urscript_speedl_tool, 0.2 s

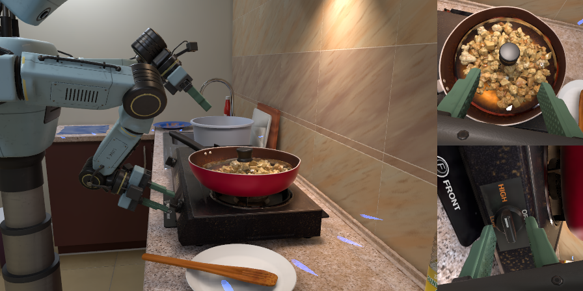R -142 380 945, 89 44 14, 43 -90 8, 36. L -36 112 978, 69 72 8, 12 0 -99, 68. Camera 448, 0 23 97, 100 0 0

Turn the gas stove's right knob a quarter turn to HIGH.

speedl(in_tool([-0.019, 0.001, -0.145, 0.00, 0.00, 0.00]), a=5) # right
rq_move(172) # right
speedl(in_tool([0.000, 0.000, 0.000, 0.00, 0.00, 0.00]), a=5) # left
rq_move(98) # left
